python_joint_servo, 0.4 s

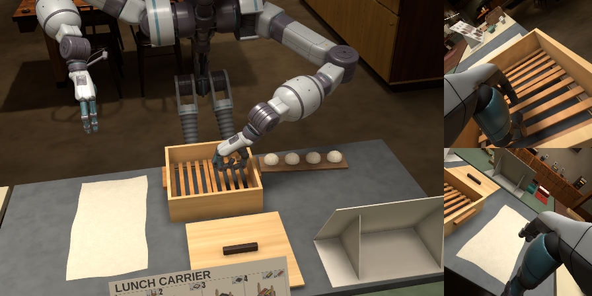R joints 49 126 -38 134 82 -28 40, 494 -488 270, 0 0 -100, 100 0 0, 119, tips 21 -14 152, 30 130 154, 6 130 155. L joints 102 36 -88 98 99 -53 -37, 672 -27 73, -1 -1 -100, 2 100 -1, 8, tips 24 -37 133, 27 -78 136, 9 -54 92. Torso joints 443. Base. Camera 2046 -291 1125, -82 14 -56, 20 98 -4
right.servo_j([0.854, 2.190, -0.656, 2.331, 1.436, -0.491, 0.701])
right.gripper.move(0.119)
right.move_thumb(0.021, -0.014, 0.152)
right.move_index(0.030, 0.130, 0.154)
right.move_middle(0.006, 0.130, 0.155)
left.servo_j([1.775, 0.629, -1.535, 1.713, 1.733, -0.930, -0.646])
left.gripper.move(0.008)
left.move_thumb(0.024, -0.037, 0.133)
left.move_index(0.027, -0.078, 0.136)
left.move_middle(0.009, -0.054, 0.092)
torso.move(0.443)
base.move(0.000, 0.000, 0.000)

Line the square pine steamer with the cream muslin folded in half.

right.servo_j([0.851, 2.187, -0.656, 2.330, 1.428, -0.493, 0.706])
left.servo_j([1.851, 0.641, -1.495, 1.749, 1.785, -1.001, -0.597])
left.gripper.move(0.006)
left.move_thumb(0.024, -0.038, 0.132)
left.move_index(0.027, -0.075, 0.135)
left.move_middle(0.009, -0.055, 0.093)
torso.move(0.445)
